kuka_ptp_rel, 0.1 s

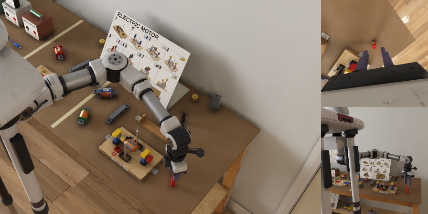R joints 15 91 97 92 90 83 -72, 507 -480 900, 0 0 -100, -57 -82 0, 36. Torso joints 684. Base. Camera -203 -895 2277, 52 37 -77, 63 -78 5

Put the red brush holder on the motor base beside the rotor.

PTP_REL {A1 0.15, A2 -0.63, A3 0.64, A4 -0.19, A5 0.68, A6 -0.63, A7 -0.60}
